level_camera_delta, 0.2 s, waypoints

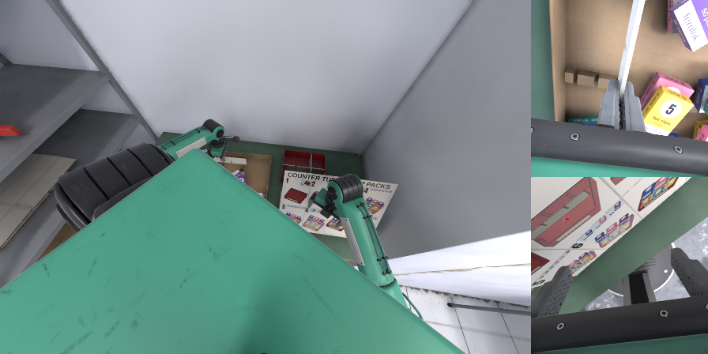R 221 647 228, 0 100 0, 77 0 -64, 110. L -226 755 575, -1 100 1, -12 1 -99, 3. Base. Camera 1658, 0 85 52, 100 0 0

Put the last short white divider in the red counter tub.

R500500500 L501467499499500500497 B500500500
